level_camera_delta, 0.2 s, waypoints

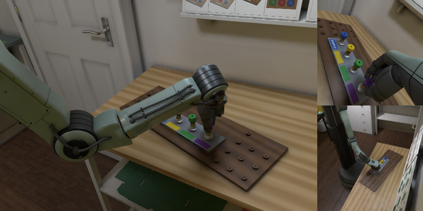R 90 584 712, -1 100 0, 25 0 97, 18, tips 18 38 148, 31 74 150, 7 75 149, -14 50 71. Base. Camera 1473, -7 57 82, 99 12 0

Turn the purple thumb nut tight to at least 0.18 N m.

R500500500499537499485t505527490i497486495m500487494r500501497 B500500500
